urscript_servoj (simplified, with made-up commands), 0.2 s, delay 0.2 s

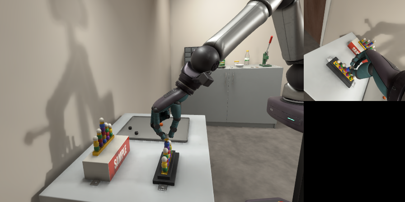R joints -23 36 1 87 -33 27 49, 632 221 116, 0 0 -100, 100 1 0, 7, tips 15 36 125, 24 59 125, 6 57 125, -10 43 56, -22 42 51. Torso joints 634. Base. Camera 691 768 365, -3 -96 -26, -100 5 -5
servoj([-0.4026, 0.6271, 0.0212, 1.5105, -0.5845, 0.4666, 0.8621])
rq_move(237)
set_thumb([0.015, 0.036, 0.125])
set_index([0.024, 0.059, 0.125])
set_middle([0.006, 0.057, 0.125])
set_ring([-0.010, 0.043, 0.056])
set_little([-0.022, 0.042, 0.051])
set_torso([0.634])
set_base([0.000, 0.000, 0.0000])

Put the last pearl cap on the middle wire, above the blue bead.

servoj([-0.4297, 0.6433, -0.0105, 1.5174, -0.6040, 0.4464, 0.8999])
rq_move(255)
set_thumb([0.016, 0.045, 0.121])
set_index([0.023, 0.054, 0.124])
set_middle([0.006, 0.052, 0.123])
set_ring([-0.010, 0.042, 0.056])
set_little([-0.021, 0.042, 0.051])
